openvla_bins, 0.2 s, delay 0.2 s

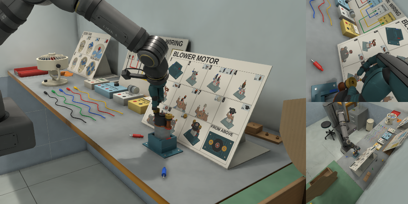R 12 19 892, 1 95 31, 21 -30 93, 16, tips 14 19 90, 14 60 92, 5 36 62. Base. Camera 411, -1 -95 -30

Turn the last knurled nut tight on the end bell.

128 131 129 128 127 128 50 128 128 128 128 128 128 128 128 128 128 128 128
